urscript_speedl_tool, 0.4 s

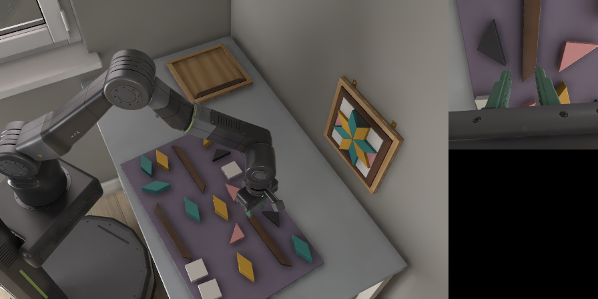R 86 1107 621, 0 100 0, -78 0 -62, 32. Base. Camera 1169, 0 80 60, 100 0 0

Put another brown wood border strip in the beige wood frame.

speedl(in_tool([0.070, 0.029, 0.027, -0.01, -0.01, 0.23]), a=5)
rq_move(180)
set_base([0.000, 0.000, 0.000])
